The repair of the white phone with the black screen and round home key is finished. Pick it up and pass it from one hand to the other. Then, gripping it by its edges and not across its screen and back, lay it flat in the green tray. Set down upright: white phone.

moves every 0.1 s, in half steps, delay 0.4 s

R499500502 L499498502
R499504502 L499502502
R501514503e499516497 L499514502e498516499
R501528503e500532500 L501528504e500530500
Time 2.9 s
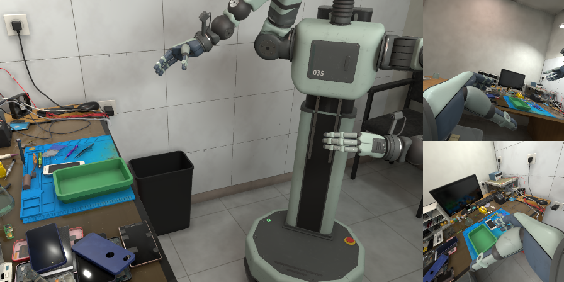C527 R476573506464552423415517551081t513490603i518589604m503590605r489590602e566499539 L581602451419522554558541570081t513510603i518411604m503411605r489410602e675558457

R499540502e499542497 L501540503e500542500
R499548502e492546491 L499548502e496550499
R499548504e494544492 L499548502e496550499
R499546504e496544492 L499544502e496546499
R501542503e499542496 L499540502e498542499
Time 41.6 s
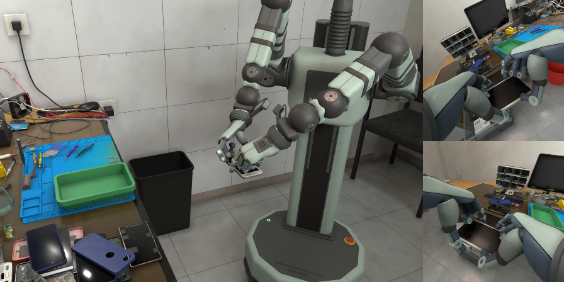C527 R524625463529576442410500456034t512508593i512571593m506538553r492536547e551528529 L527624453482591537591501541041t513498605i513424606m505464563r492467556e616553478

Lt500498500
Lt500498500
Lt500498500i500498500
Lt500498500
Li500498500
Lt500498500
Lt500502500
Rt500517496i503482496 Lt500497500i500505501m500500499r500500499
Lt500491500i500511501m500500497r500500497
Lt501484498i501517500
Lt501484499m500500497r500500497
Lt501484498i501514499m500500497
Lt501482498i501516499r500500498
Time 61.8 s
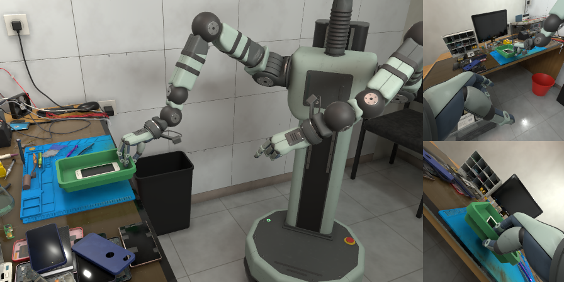C527 R442645489464589472424455453001t513529604i518543606m504542603r489540601e500552539 L545617461474579555591501542050t513503605i513418606m505463562r492466555e634545473

R502508501
hold
R503498503
hold
Rt500513496i500494498r501498499
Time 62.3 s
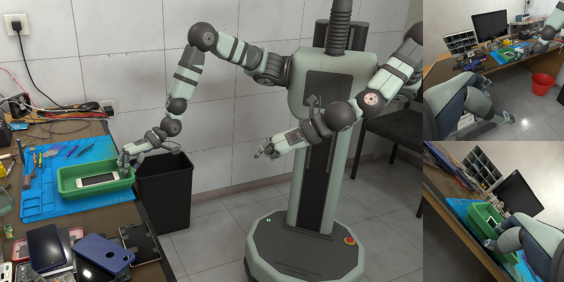C527 R441652489464589473424455453001t512529604i517543606m504542603r489540601e498557536 L545617460474579555591501542050t513503605i513418606m505463562r492466555e634545473

Rt500505499i500498499m500499500r500499500
Rt500499500i500501500m500501500r500501500
hold
Ri500501500m500502500r500501500
Rt500500499i500502500r500502500
Rt500498499i499505500m500503500r500503500
R504498501t500494500i499511499m500508501r500509500
Rt500490500i500517499m500512502r500514501
R502498501500500500500t500489500i501516498m500514502r500516501
Rt500490500i501513499m500513501r501511500
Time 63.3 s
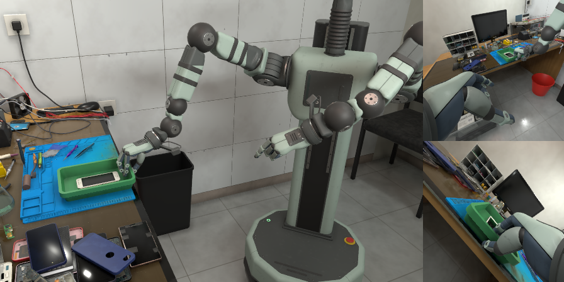C527 R441652489464589472424455453005t512526604i517544606m504544603r489542601e498558536 L545617461474579555591501542050t513503605i513418606m505463562r492466555e634545473

Rt500491500i501509500m500512500r500512500
Rt500495500m500507500r500509500
Rt500499500
hold
hold
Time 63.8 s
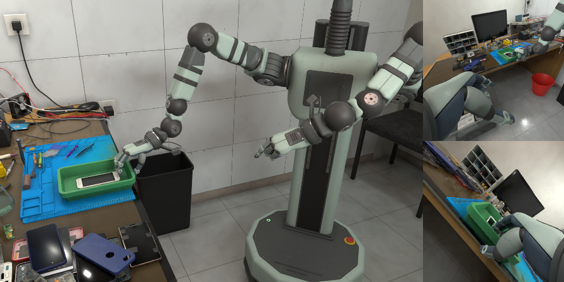C527 R441652489464589473424455453037t512513604i517564605m504562605r489560602e498558536 L545617461474579555591501542050t513503605i513418606m505463562r492466555e634545473

hold
R502496501
R502494501
hold
R504494501
R504486501501500498500
R502474501503500497500
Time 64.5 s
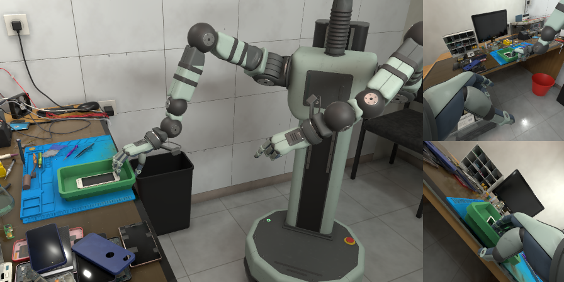C527 R441652489464589473424455453044t512511604i517567605m504567605r489568602e498557536 L545617461474579555591501542050t513503605i513418606m505463562r492466555e634545473

R502454501504500493500
R506434502506500489500
R510424503509500486500
R511428506509500484500
R509446505508500488500
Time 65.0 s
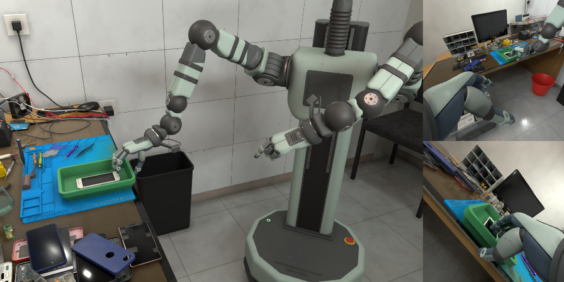C527 R441649489465590473424456452044t512511604i517567605m504567605r489568602e499555537 L545617461474579555591501542050t513503605i513418606m505463562r492466555e634545473

R505468504505500491500
R504484501
hold
hold
R502498501
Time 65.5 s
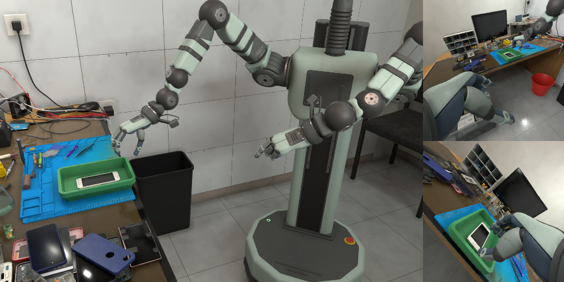C527 R443632490476595481419470449044t512511604i517568605m504567605r489568602e507540544 L545617461473579555591501542050t513503605i513418606m505463562r492466555e634545473

hold
hold
hold
hold
hold
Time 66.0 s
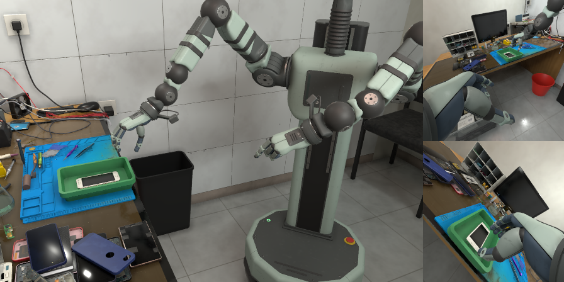C527 R443631490477596481419471449044t512511604i517568605m504567605r489568602e508540544 L545617461474579555591501542050t513503605i513418606m505463562r492466555e634545473

hold
hold
hold
hold
